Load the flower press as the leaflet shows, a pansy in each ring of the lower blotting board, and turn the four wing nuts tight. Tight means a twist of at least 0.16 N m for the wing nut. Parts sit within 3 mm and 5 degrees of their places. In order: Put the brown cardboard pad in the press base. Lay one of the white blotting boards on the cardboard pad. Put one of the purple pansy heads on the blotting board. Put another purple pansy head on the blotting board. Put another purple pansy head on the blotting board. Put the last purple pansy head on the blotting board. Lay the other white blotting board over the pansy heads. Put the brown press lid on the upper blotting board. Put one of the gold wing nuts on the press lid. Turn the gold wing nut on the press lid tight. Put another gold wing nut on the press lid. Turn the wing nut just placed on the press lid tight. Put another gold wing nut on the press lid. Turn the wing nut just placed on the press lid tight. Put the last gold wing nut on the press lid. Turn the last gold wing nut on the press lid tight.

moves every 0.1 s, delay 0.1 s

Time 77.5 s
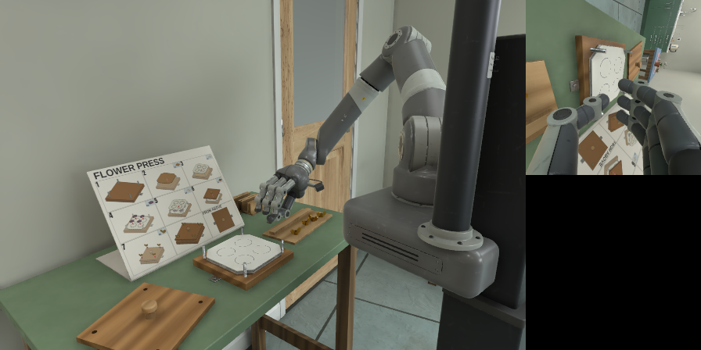C516 R503596484443550435469414460015t500480676i530518678m500518678r470518678e600485499

R476497487499511492500t500478500i500522500m500519500r500519500
R469500485500514490500m500516500r500516500e478480488
R468500484500515489500m500510500e474479487
R468500483499515489500e474480486
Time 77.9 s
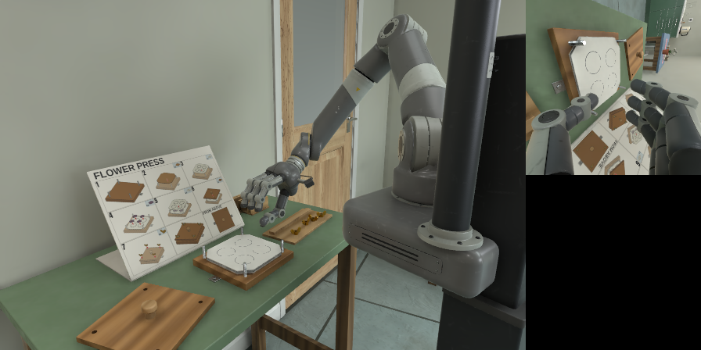C516 R492594478440557445452418468056t500459676i530540678m500538678r470539678e591477494

R468500484499515490500e474482486
R468500484500516490500
R467500483500516489500
R469500482500516489500
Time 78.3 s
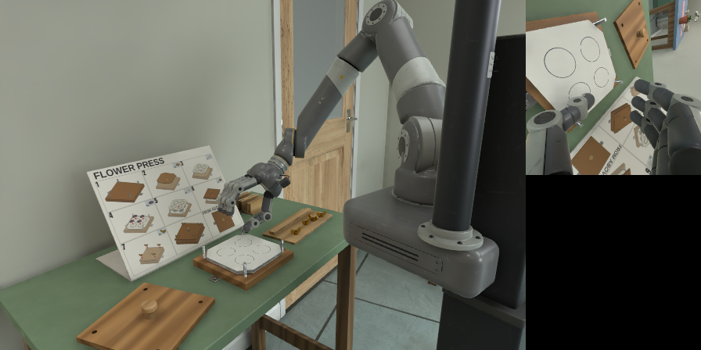C516 R478595471439567458433428482062t500456676i530541678m500541678r470541678e578470488

R470500482500515489500
R471500480500515489500
R473501479500515489500
R477501479500514490500e469488472
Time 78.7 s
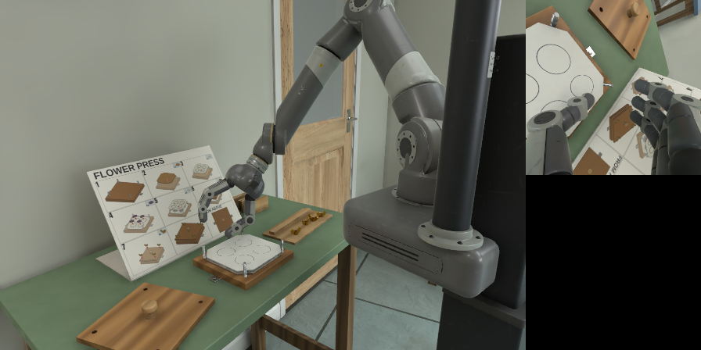C516 R465596463443577471420440500062t500456676i530542678m500541678r470542678e562463476

R480501480500513492500e472490472
R483501483500511493500e472490468
R486501483500509493500e475491467
R488501484500509493500e477492467
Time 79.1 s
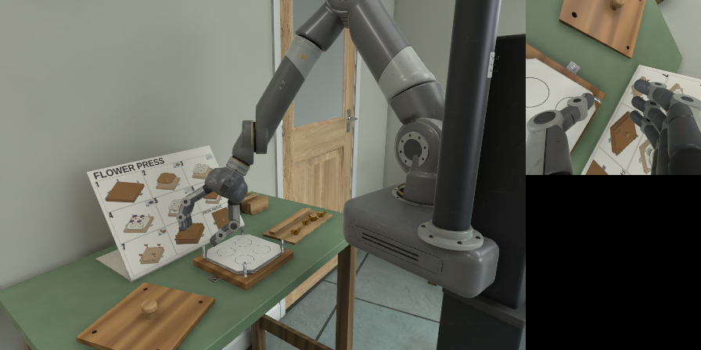C516 R456597455449584480414451516062t500456676i530542678m500541678r470542678e550459463

R489501485500509494500
R490501485500508494500
R491501484500508494500
R491501483500508494500e482498466
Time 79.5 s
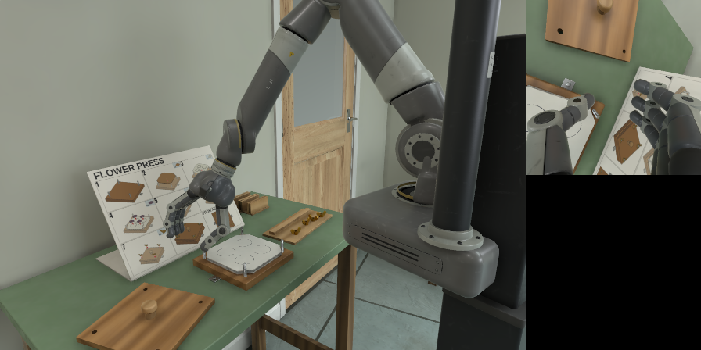C516 R452597448455588486413460528062t500456676i530542678m500541678r470542678e541457447

R491502484500508494500e484500468
R492503483500508494500e484501465
R491502480500509494500e485502464
R492502479500509493500e486503466
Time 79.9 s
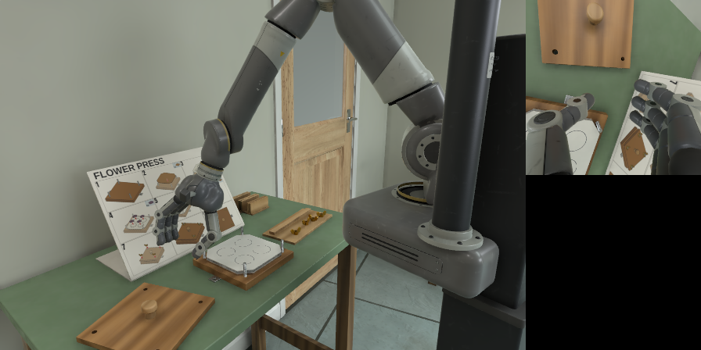C516 R448598440462592491414468539062t500456676i530542678m500541678r470542678e534457432

R492503477500510492500e485505465
R491505473500512491500e485508464
R491505468500514490500e485510465
R491505466500515489500e484513463
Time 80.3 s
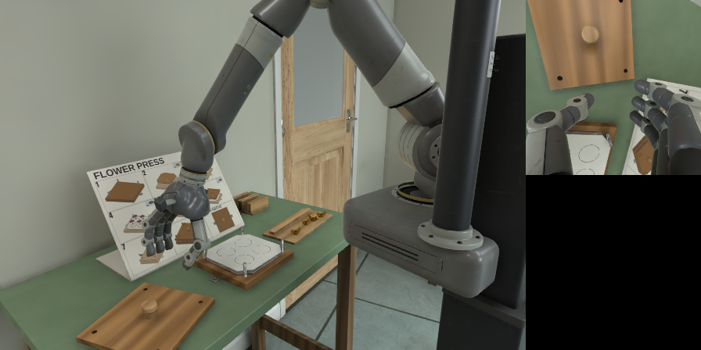C516 R445600429473596496418479553062t500456676i530542678m500541678r470542678e528461417

R490505465500515489500
R490506464500515489500
R490505465500515490500
R491505468499514490500
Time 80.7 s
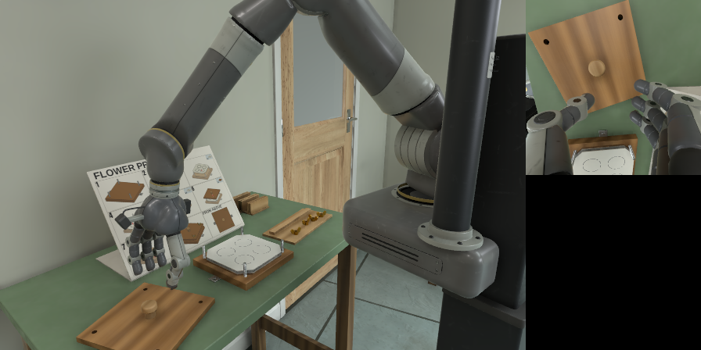C516 R441602413489599500430492571062t500456676i530542678m500541678r470542678e521469402

R493504474499511492500
R495503482499507495500
R497501490500504497500
hold
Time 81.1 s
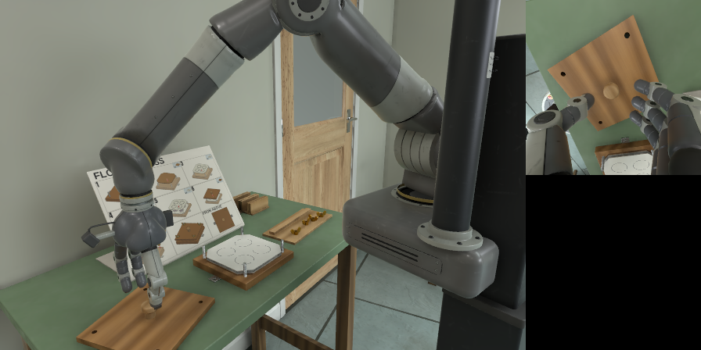C516 R439604403500600500442500581062t500456676i530542678m500541678r470542678e517475396

R500500500
hold
hold
R500505501499500501500t500508500i500492500m500492500r500492500
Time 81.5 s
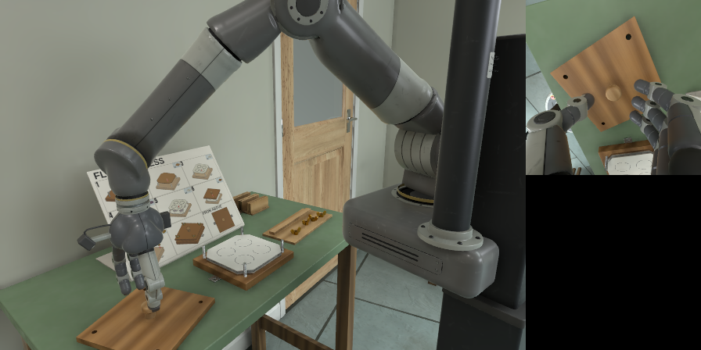C516 R439604403500600501442500582062t500456676i530542678m500541678r470542678e516475396

R500510502t500512500i500488500m500488500r500488500
R500516502499499500500t500512500i500488500m500488500r500488500
R500520500t500512500i500488500m500488500r500488500
R500517500t500512500i500488500m500488500r500488500
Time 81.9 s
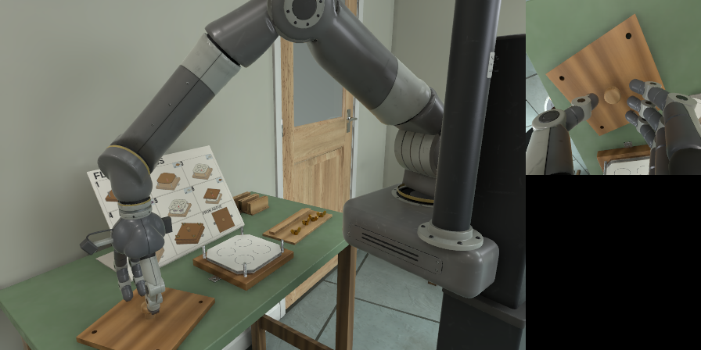C516 R438610403500600499442501581041t500466676i530531678m500530678r470531678e513478397

R501511500t500512500i500488500m500489500r500488500
R501506500t500503500i500499500m500499500r500499500
Rt500506497i500500499m500497498r500500499
Rt500511495i500499498m500493497r500499498
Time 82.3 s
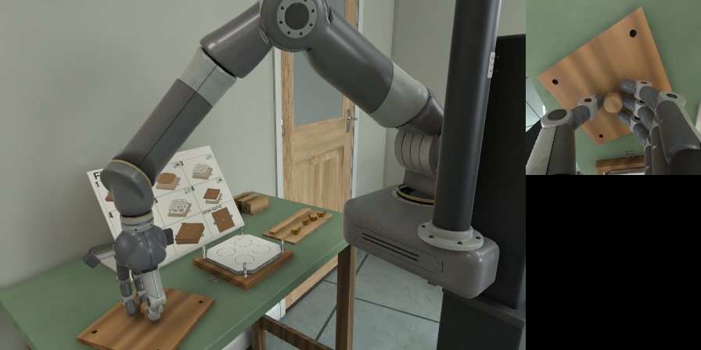C516 R439614403500600499441501581028t500474677i530521678m500524679r470521678e512479397

Rt500513495i500496498m500492497r500496498
Rt500513496i500495499m500490497r500494499
Rt500510497m500489497
Rt500510497i500497500m500487497
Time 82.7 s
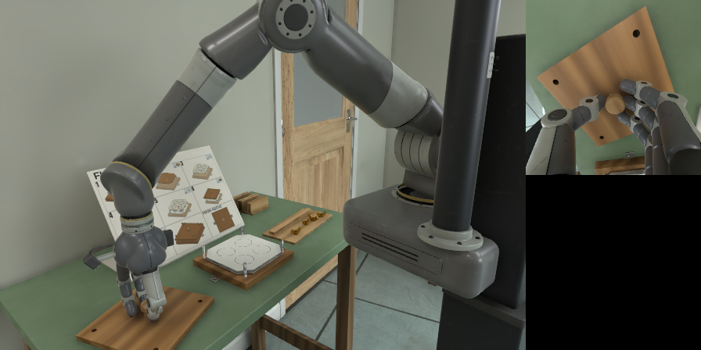C516 R439614403500600499442501581024t500478675i530518676m500526678r470517676e512479397

Ri500497500r500498500
Rt500510497m500486497
hold
Rt500511497i500499500m500485496r500498500
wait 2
Rt500512495i500498499m500483495r500499499
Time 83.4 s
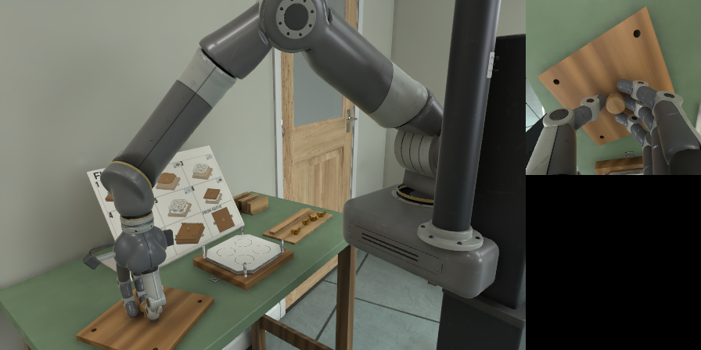C516 R438614403500600499441501581024t500478675i530514676m500525679r470513676e512479396

hold
R500498500
hold
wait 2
R500493500
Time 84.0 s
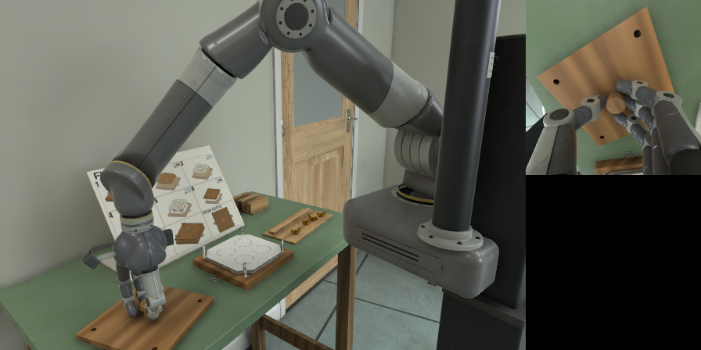C516 R438614403500600499442500581024t500479675i530513675m500526679r470513675e512479396

R502486502
R508478509500501500500
R515472518500503500500
R522472527500505500500
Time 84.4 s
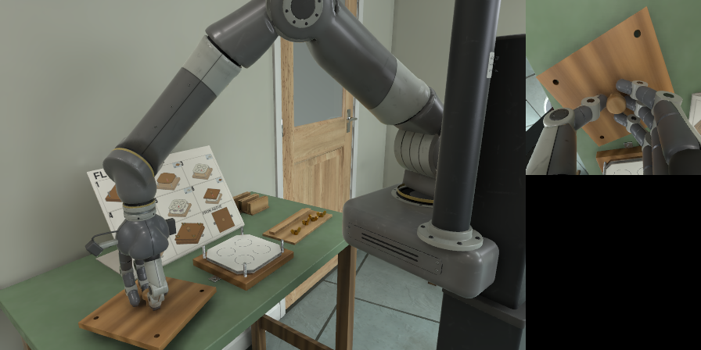C516 R441607406500600499443500582023t500479675i530513675m500526679r470513675e515476397

R529475533500505500500t500511496m500483495
R531478536500505500500
R531479536501506499500
R532483538501506499500
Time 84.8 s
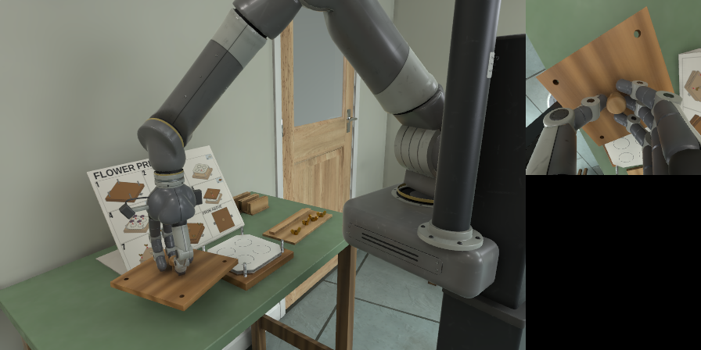C516 R453596421499600499449500586023t500479675i530513675m500526679r470513675e526464404

R533488538500506499500
R533494540500506499500
R533499540501506500500e512491511
R533505538501506500500e509494511
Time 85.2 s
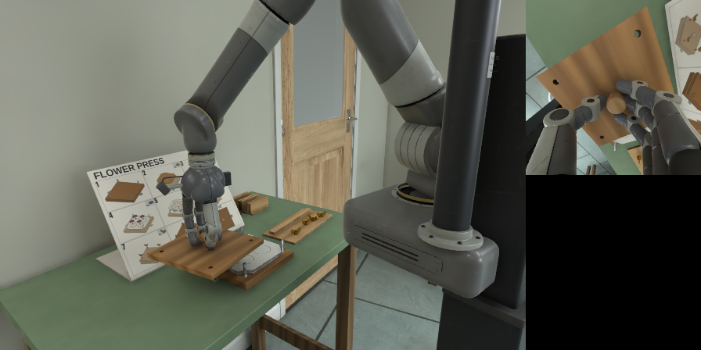C516 R469593441499600500459500591023t500479675i530513675m500526679r470513675e536455413

R533508537501506499500
R530509536500506499500
R526508531500505500500t500510497m500482494
R519505522501503500500
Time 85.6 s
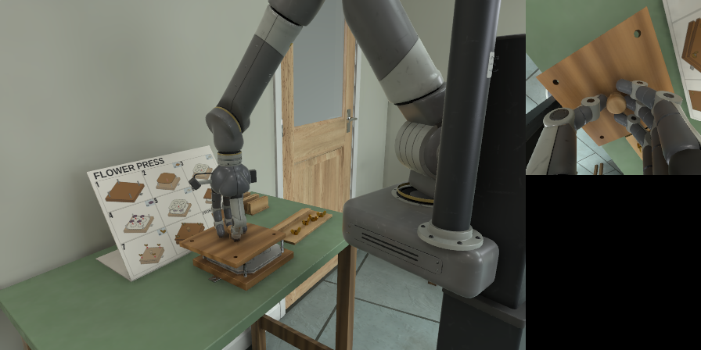C516 R482597456499600500467500594023t500479675i530513675m500526679r470513675e538454420

R511503513501502500500
R505501505
hold
hold
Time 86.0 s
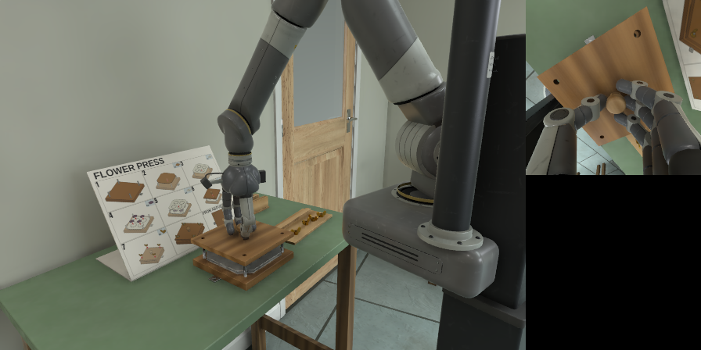C516 R485598460499600501469499595024t500479675i530513675m500526679r470513675e538454421

hold
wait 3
R500500501
hold
R500499500
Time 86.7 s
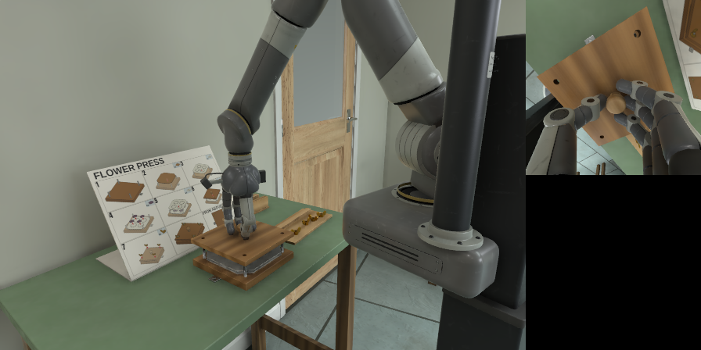C516 R485598460499600501469499595024t500479675i530513675m500526679r470513675e538454421

hold
hold
R500502500500501499500
R500504499
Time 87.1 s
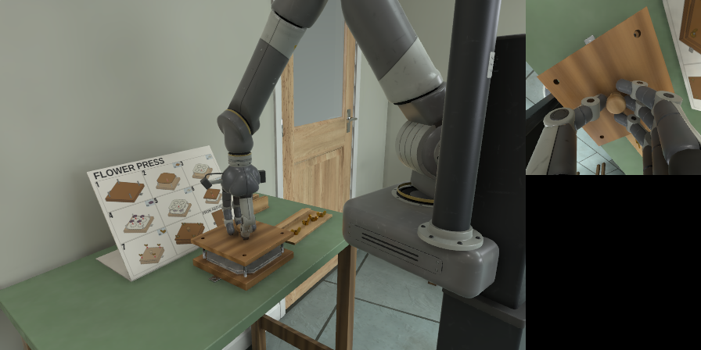C516 R485598460499600501469499595024t500479675i530513675m500526679r470513675e537454421

R499505499
R500506500
R501507501
R500508500m500481494
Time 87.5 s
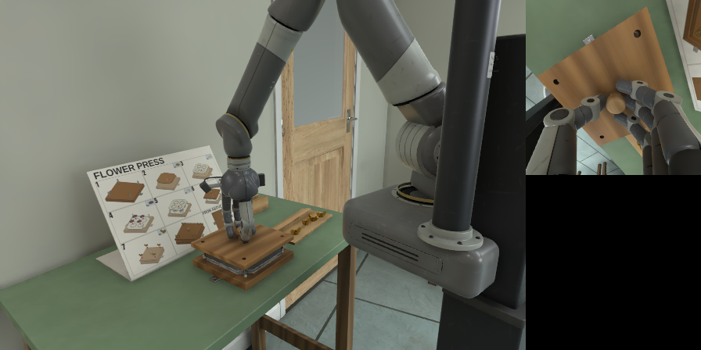C516 R485601460500600501469499595024t500479675i530513675m500526679r470513675e535456421

R500509499
R500509500
R501507500
R500505500
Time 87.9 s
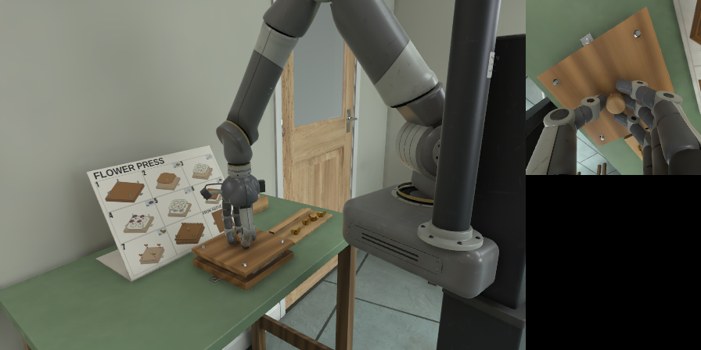C516 R485605460500600501469499595024t500479676i530513675m500525679r470513675e532458422

hold
Rt500510497m500483495
Rm500481494
Rm500483494r500499500
R501500500t500508497m500486495
Rt500503499m500495499r500500501
Rt500499500i500501500m500501500r500501500
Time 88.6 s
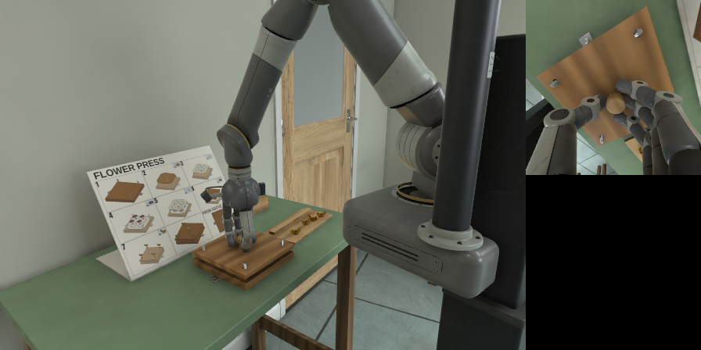C516 R485606460500600501469499595025t500478676i530513675m500526679r470513676e532458422

R500500500t500498500i500502500m500502500r500503500
Rt500496500i500504500m500503500r500504500
Rt500496500i500505500m500504500r500505500
Rt500488500i500515502m500511499r500515502
Rt500490500i500515502m500511499r500515502
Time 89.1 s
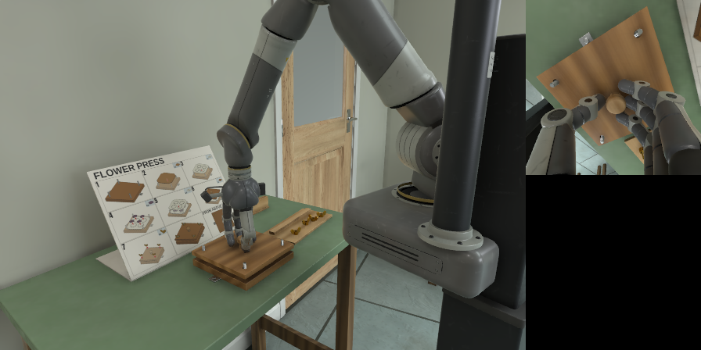C516 R485606459500600501469499595034t500473676i530519676m500530679r470519676e531458422

Ri500513502m500508499r500513502
Ri500507501m500499499r500507501
Ri500504501m500496500
Rr500502500
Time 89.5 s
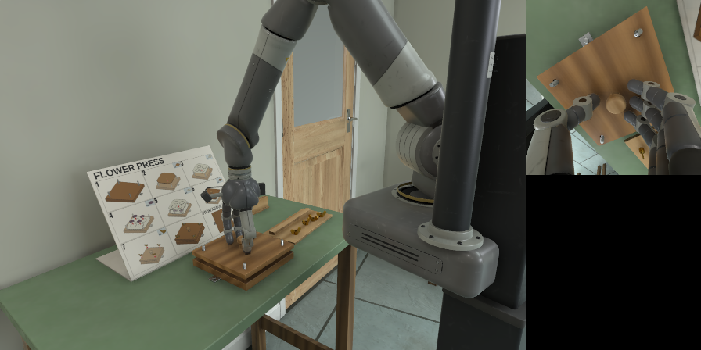C516 R485606460500600501469499595047t500465676i530532678m500536678r470531678e531458422

hold
hold
R500499500m500499500
R500494500
R501488501
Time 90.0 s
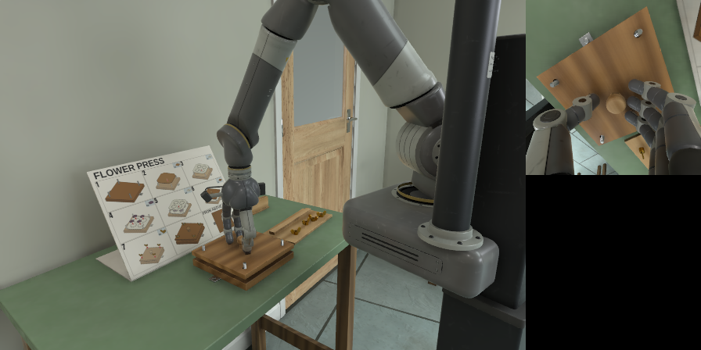C516 R485605460500600501469499595045t500465676i530532678m500533678r470533678e532458422

R507482507500498500500
R514480515500496500500
R523487526500495500500
R531497534500493499500
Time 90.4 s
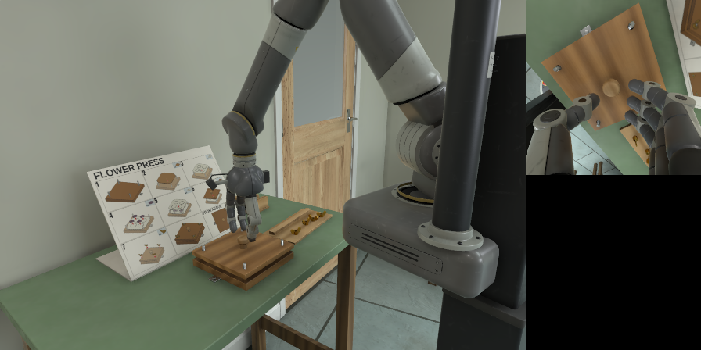C516 R491598466499600501464499593045t500465676i530532678m500533678r470533678e540453425

R534502537500492499500
R534502537500492500500
R535503537500492500500e506500520
R535504537500492499500
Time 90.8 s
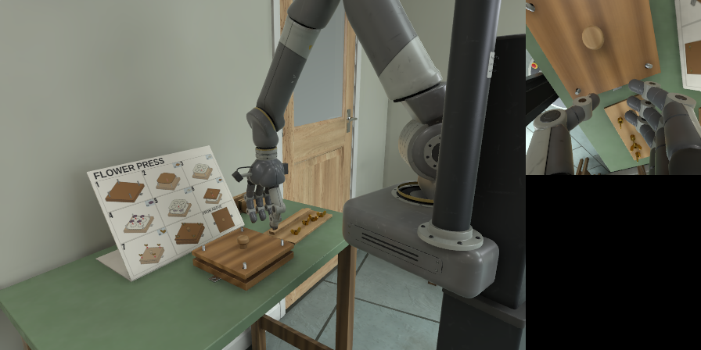C516 R506599483500600501453499588045t500465676i530533678m500533678r470533678e544452434

R534505537500493499500
R534506538500493500500
R534507537500492500500
R534508536500492500500
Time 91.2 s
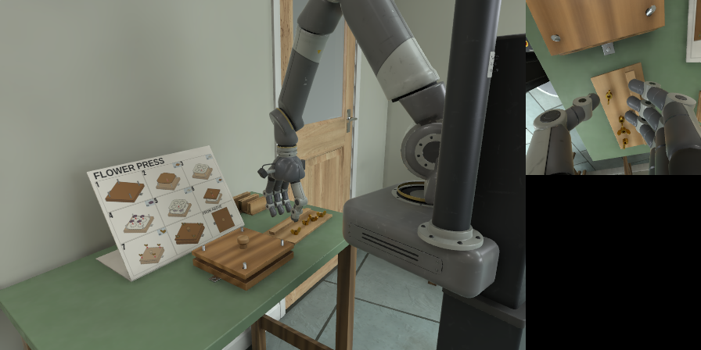C516 R519601498500600500444500583045t500465676i530533678m500533678r470533678e545453443

R534508537500492500500
R533509536501493500500
R530508533501493500500
R525507528500494500500
